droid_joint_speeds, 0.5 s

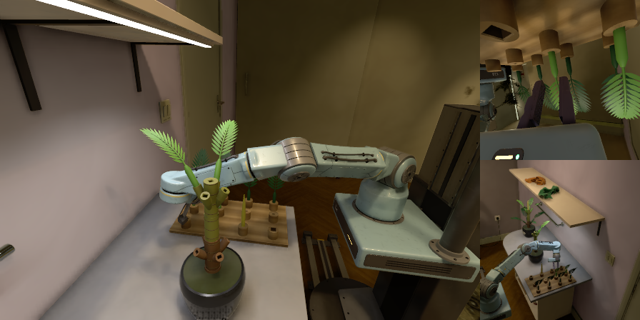R joints -34 75 -40 47 -43 116 81, 662 105 882, -28 -73 -62, 94 -34 -2, 23. Torso joints 500. Base. Camera 470 763 1313, 13 -91 -38, -99 -15 3

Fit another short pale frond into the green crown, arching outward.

[-0.03, -0.06, 0.03, 0.35, 0.15, -0.42, 0.26, 0.68, 0.000, 0.000, 0.000, 0.000]
